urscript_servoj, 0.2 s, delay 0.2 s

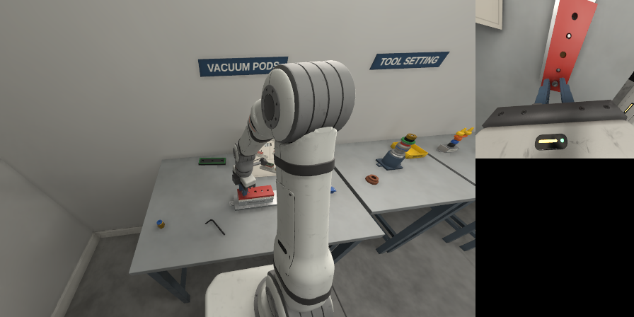R joints -7 17 128 0 35 77, 456 48 90, 0 0 -100, -94 -34 0, 19. Torso joints 513. Base. Camera 6 138 691, 74 -11 -67, -15 -99 0
servoj([-0.1196, 0.2997, 2.2263, 0.0004, 0.6160, 1.3465])
rq_move(210)
set_torso([0.513])
set_base([0.000, 0.000, 0.0000])

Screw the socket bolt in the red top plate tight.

servoj([-0.1187, 0.3008, 2.2249, 0.0008, 0.6166, 0.4494])
set_base([0.000, 0.000, 0.0005])
